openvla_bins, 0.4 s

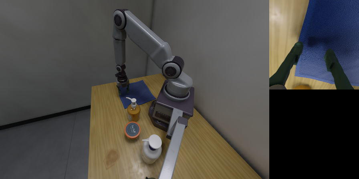R -85 18 714, 1 73 69, 94 -24 25, 48. Camera 1301, 0 -73 -69

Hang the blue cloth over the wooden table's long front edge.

126 133 136 128 128 128 122
